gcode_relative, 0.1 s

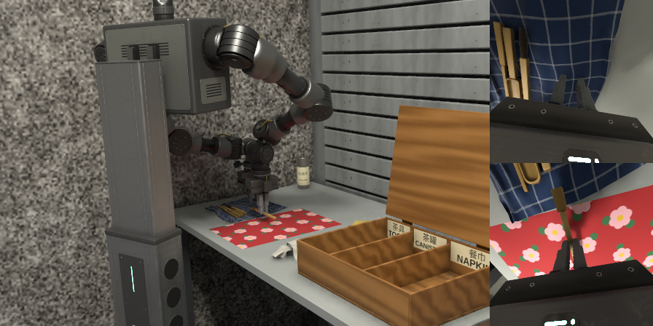R 361 -114 48, 0 0 -100, 90 -43 0, 8. L 518 37 29, 0 0 -100, 90 -43 0, 21. Base. Camera -1255 -1229 639, 79 58 -21, 58 -81 -6

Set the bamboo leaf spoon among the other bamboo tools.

T1 G91 G1 X0.7 Y7.7 Z7.9 A0.0 B0.0 C0.0 S0.3
T2 G91 G1 X-1.7 Y7.2 Z11.4 A0.0 B0.0 C0.0 S30.2
